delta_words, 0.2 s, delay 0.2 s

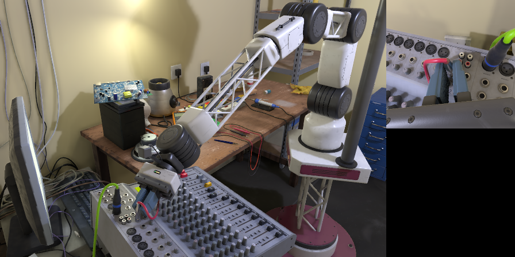R -124 480 551, -44 43 -79, -89 -6 46, 11. Camera 1423, 0 44 90, 100 1 0

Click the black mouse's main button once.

R right 2 up 3 away 4 tipaway 0 open 14
